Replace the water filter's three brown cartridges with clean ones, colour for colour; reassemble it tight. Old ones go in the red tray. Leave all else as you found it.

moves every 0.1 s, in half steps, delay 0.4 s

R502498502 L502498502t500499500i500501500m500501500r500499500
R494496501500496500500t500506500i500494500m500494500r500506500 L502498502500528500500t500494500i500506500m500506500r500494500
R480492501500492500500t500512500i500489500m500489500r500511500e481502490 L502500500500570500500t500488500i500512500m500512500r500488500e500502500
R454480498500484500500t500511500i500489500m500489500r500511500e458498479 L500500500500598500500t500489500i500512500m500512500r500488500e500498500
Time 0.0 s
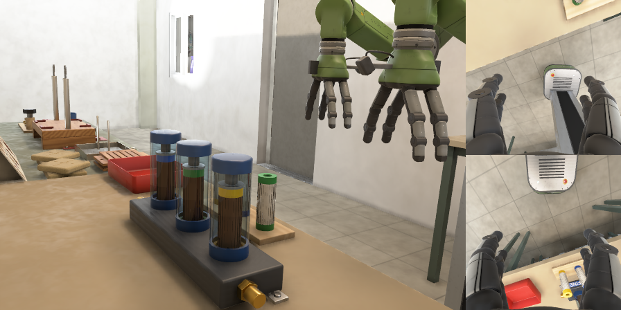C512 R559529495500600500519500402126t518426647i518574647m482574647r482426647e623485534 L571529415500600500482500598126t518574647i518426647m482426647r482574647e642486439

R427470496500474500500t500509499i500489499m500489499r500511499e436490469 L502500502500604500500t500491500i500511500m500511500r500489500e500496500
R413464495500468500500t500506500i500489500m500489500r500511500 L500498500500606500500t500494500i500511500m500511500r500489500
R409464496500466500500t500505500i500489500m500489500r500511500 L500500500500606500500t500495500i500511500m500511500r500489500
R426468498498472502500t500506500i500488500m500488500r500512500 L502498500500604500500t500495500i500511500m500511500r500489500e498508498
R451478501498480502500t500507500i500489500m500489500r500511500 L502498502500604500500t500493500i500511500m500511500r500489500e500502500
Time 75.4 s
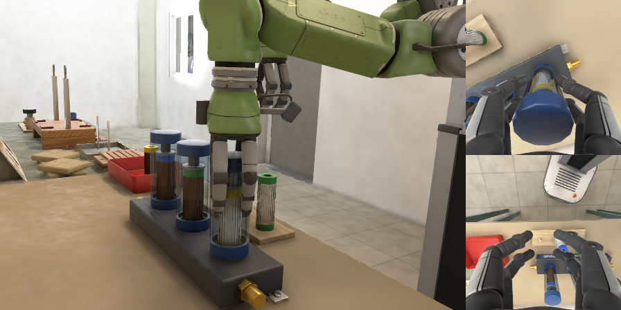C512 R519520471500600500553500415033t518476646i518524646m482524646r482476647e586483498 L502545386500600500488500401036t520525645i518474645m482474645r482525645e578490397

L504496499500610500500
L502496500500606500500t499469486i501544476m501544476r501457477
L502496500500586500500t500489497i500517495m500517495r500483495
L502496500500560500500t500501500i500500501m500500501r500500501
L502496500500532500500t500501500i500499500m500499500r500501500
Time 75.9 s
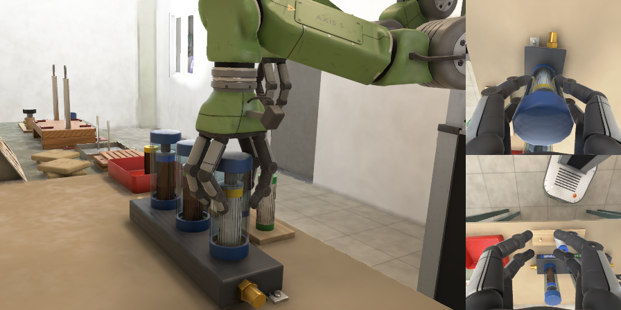C512 R519520471500600500553500415033t518476646i518524646m482524646r482476647e586483498 L502545386500600501408500461036t520525645i518474645m482474645r482525645e578494397

L502498500500512500500t500501500i500499500m500499500r500501500
L502498500500500500500t500501499i500499499m500499499r500501499
L504498499500486500500t499505500i500496500m500495500r500505500
L504498499498448500500t499510501i500492500m500492500r500509500
L502498500498410500500t499508501m500492500r500510500
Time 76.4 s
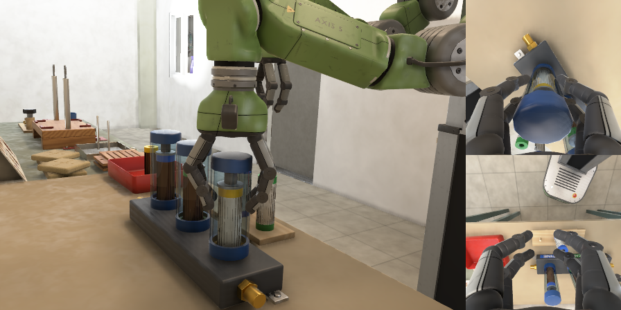C512 R519520471500600500553500415033t518476646i518524646m482524646r482476647e586483498 L502545386501600500400500509042t520528646i518471646m482471646r482528646e577496397

L502500502500392500500t499504501i500496500m500495500r500506500
L502500502500390500500m500498500r500501500
L502500500500390500500
L502498500500390500500
L502498502500390500500
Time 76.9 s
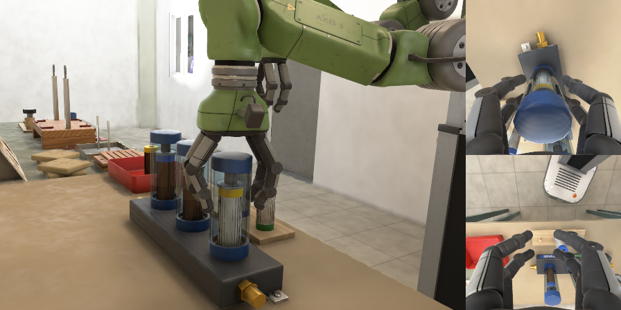C512 R519520471500600500553500415033t518476646i518524646m482524646r482476647e586483498 L502545385500600500412500452058t519537646i518463646m482463646r482538646e578493397

L502498502500390500500
L502498500498390500500
L502498500500390500500
L502498502500388500500
L502498500500390500500
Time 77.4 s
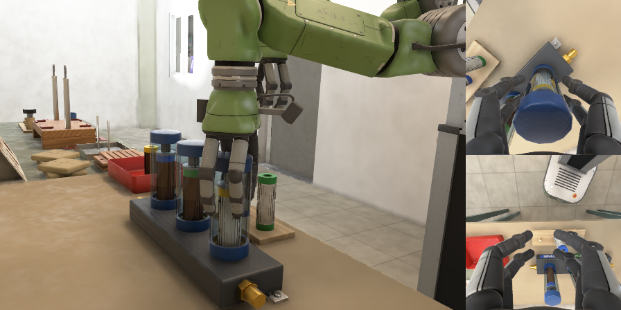C512 R519520471500600500553500415033t518476646i518524646m482524646r482476647e586483498 L502545385500600500497500400058t518537647i518463646m482463646r482537646e578488397

L502498502500390500500
L502498500500390500500
L502498500498390500500
L502498502498390500500
L502498502500390500500
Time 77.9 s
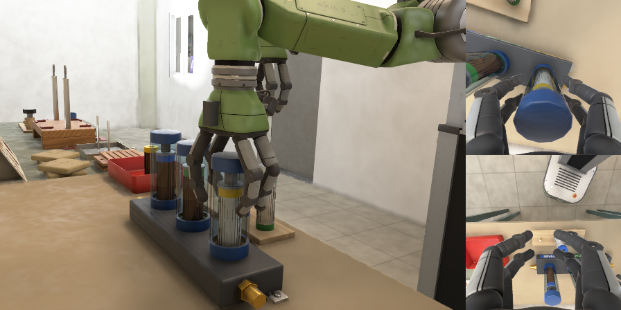C512 R519520471500600500553500415033t518476646i518524646m482524646r482476647e586483498 L502544385500600500585500447058t518537647i518463646m482463646r482537646e578483397

L502498502500388502500
L502498500500388500500
L502498500500390500500
L500498500500390500500
L502498502500394500500
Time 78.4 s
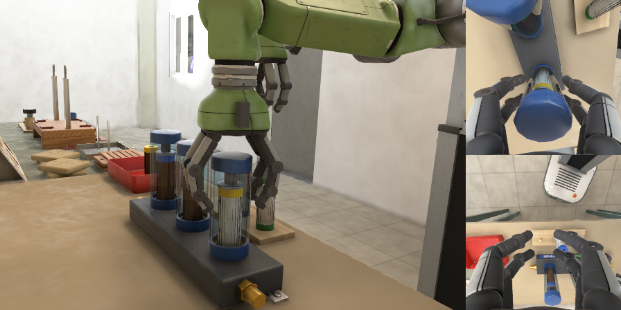C512 R519520471500600500553500415033t518476646i518524646m482524646r482476647e586483498 L502544386500600500588500548058t518537647i518463646m482463646r482537646e579478397

L502496500498418500500
L502498500498448500500t500497500i500502500m500502500r500498500
L502500502500472500500t500492500i500508500m500508500r500492500
L502498502500488500500t500488500i500512500m500512500r500488500
Lt500499500i500501500m500501500r500499500
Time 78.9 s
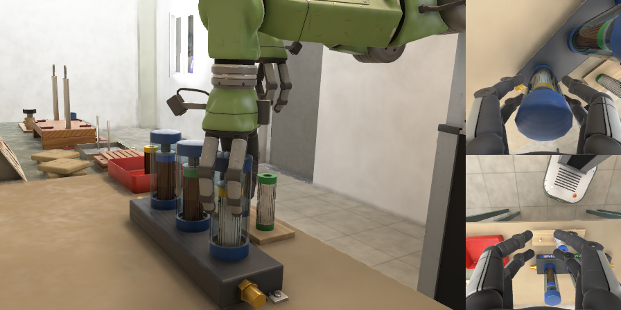C512 R519520471500600500553500415033t518476646i518524646m482524646r482476647e586483498 L502544385500600500512500599058t518537647i518463646m482463646r482537646e578474397

Lt500489497i500516496m500516496r500484496
Lt500472489i500538484m500537484r500463484
Lt500458478i500554466m500554466r500446466
Lt500458477i500554464m500553465r500446465
hold
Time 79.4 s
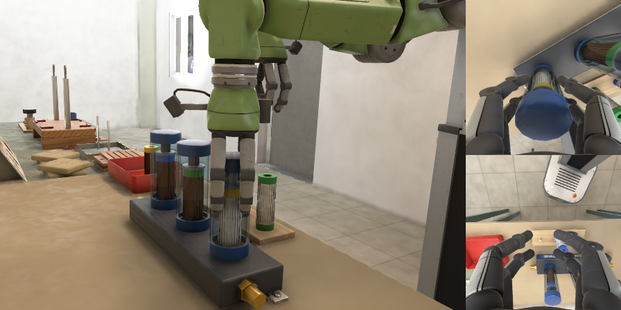C512 R519520471500600500553500415033t518476646i518524646m482524646r482476647e586483498 L502544386501600500498500600043t518529646i518471646m482471646r482529646e578473397

L502498500t499460478i500553465
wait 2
Re498498500 L502498500500544502500e502536500
L502498500500590502500
L502498500500606500500
L502498500500606500500
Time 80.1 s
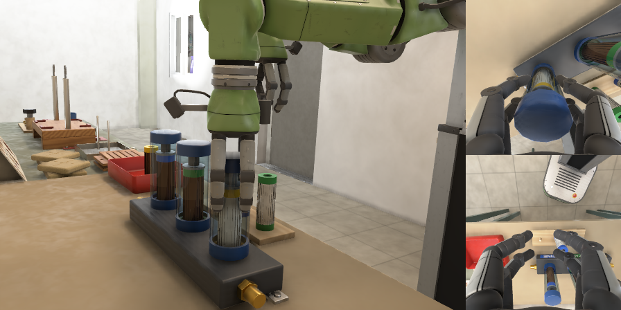C512 R519520471500600500553500415033t518476646i518524646m482524646r482476647e586483498 L502544386501600500499500600036t520526645i518474645m482474645r482526645e578474397

L502498500502606500500
L502498500502606500500
L502498500500606500500
Re500498500 L502498500500606500500e498522500
L502498500500606500500
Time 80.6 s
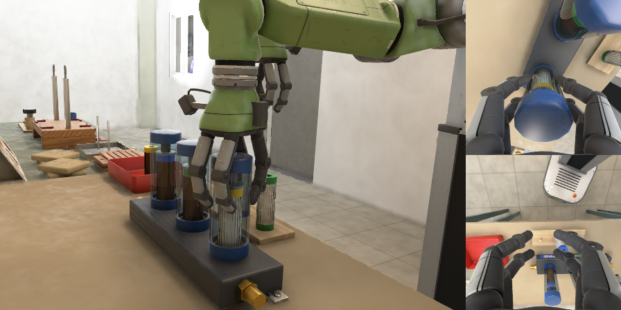C512 R519520471500600500553500415033t518476646i518524646m482524646r482476647e586483498 L502545385500600500573500569036t520526645i518473645m482474645r482525645e579481397

L502498500502606500500
L502498500502606500500
L502498502500606500500
L504498501500606500500
L504498499500606498500
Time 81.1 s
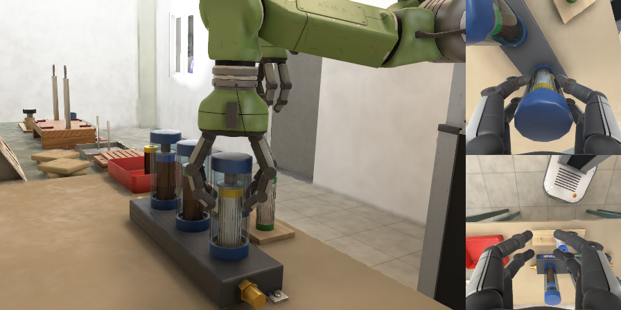C512 R519520471500600500553500415033t518476646i518524646m482524646r482476647e586483498 L502545385500600500597500475036t520526645i518473645m482474645r482525645e579486397

L504498499500606498500
L504498499500606500500
L504498499500606500500
L504498499500606500500i501554464m501552465r501448465
L504498499500606500500i501554465m501552466r501448466
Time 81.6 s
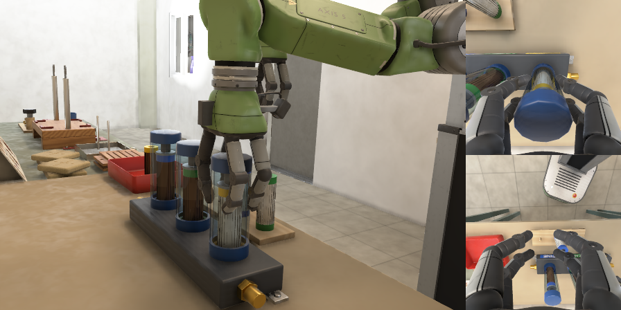C512 R519520471500600500553500415033t518476646i518524646m482524646r482476647e586483498 L502545385500600500531500405036t520526645i518473645m482474645r482525645e578489397

L504498499500606500500i501554465m501552466r501448466
L504498499498606500500t498461479i501554464m501552465r501448466e494518499
L504498499498602500500i501554464m501552465r501448465
L504498499500584500500i501554464m501552465r501448465
L503498497500564500500i501553465m501552466r501448466
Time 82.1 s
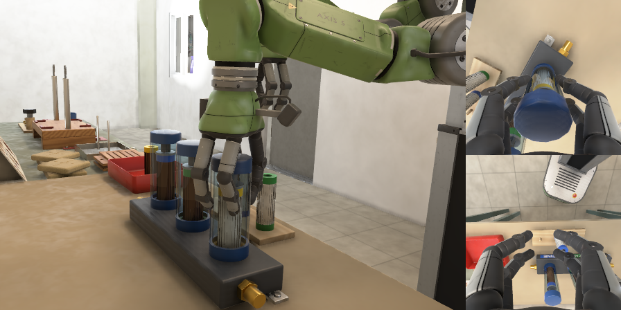C512 R519520471500600500553500415033t518476646i518524646m482524646r482476647e586483498 L502545386500600501437500423036t520526645i518473645m482474645r482525645e578493397

L503498497498548500500i501553465m501552466r501448466
L503498497498536500500i501554465m501552466r501448466
L503498497500524500500i501554464m502551466r502448466
Li502554464m502550467r502448466
Lt495462479i502554464m502550467r502448466
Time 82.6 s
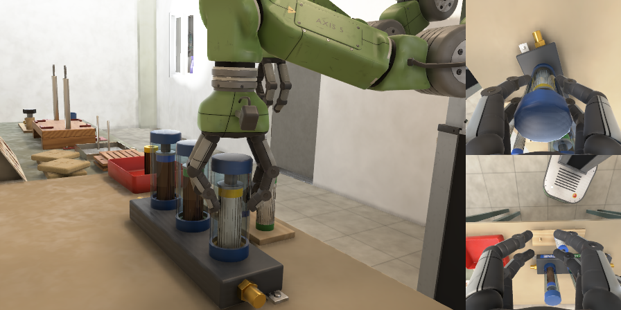C512 R519520471500600500553500415033t518476646i518524646m482524646r482476647e586483498 L502545386500600501401500489036t520525645i518473645m482475645r482525645e578497397

Li502554464m502550466r502448465
Lt497469485i502545476m502541478r502457477
L501498496498508500500t499489496i501517495m501516495r501483495
L501498496498502500500t500501500i500500501m500500501r500500501
Li500499500m500499500r500501500
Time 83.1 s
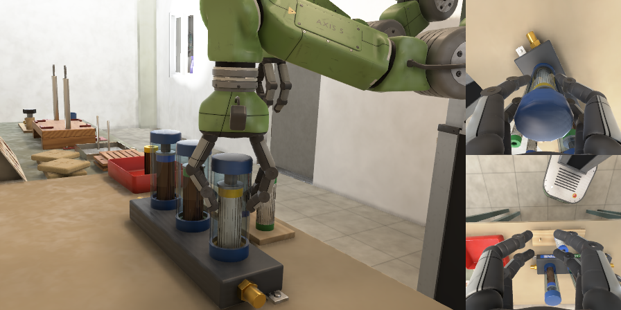C512 R519520471500600500553500415033t518476646i518524646m482524646r482476647e586483498 L502545386500600501400500496036t522525645i518473645m482476645r482525645e577497397

L503496495500506500500t499502500i500499500m500499500r500501500
L503484495t500502500i500499500m500499500r500501500
L502466498t499506500i500496500m500494500r500505500
L502440500t498511501i500491500m500489500r500510500
L502422502t497509501m500488500r500512500
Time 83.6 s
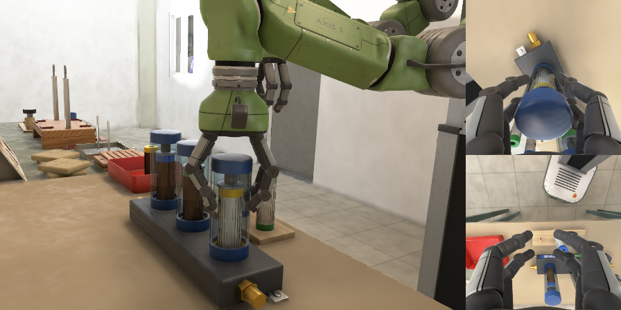C512 R519520471500600500553500415033t518476646i518524646m482524646r482476647e586483498 L502545386500600500400500496041t522527645i518470646m482473646r482528646e577496397

L502418502m500492500r500507500
Re498502500 L499424504i500497501m500497501r500502501e490442500
L491446516500506498500
L482472531500512500500t499501500m500501500
L469492552500522500500
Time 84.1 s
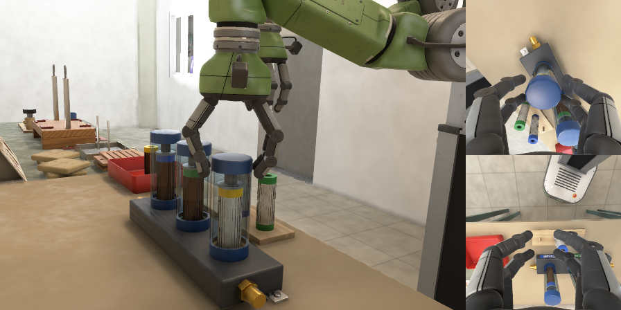C512 R519520470500600500553500415033t518476646i518524646m482524646r482476647e586483498 L502529385500600500400500497059t520538646i518462646m482460646r482540646e576488397

L457498573500530500500
L453500580500532500500
L456500576502530500500
L466500559502522502500
L482500537500514502500
